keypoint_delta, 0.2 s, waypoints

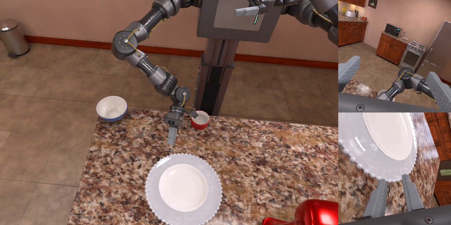R 45 861 551, -17 55 -82, -30 -82 -49, 26. L 214 346 757, -97 7 -23, -24 -12 96, 110. Camera 956, 3 77 64, 100 -4 0

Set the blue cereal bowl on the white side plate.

R453492521505509507488506506 L500500500
